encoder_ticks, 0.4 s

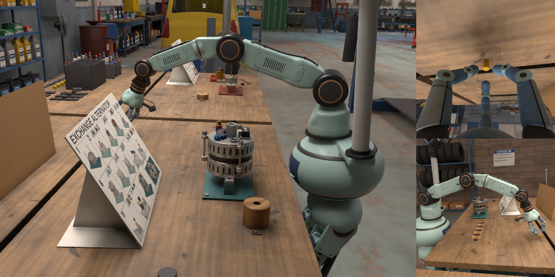R joints 11 60 47 1 43 -61, 770 -151 55, 42 -8 -91, 61 77 21, 31, tips 0 -23 146, 20 12 146, -20 11 147. Torso joints 309. Base. Camera 358 1418 536, 4 -95 -32, -100 -5 3
2173,2734,2579,2064,2534,1357,31,0,-23,146,20,12,146,-20,11,147,309,0,0,2048

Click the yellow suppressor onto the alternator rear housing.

2172,2757,2543,2062,2547,1359,31,0,-24,147,21,12,146,-20,11,146,309,0,0,2048
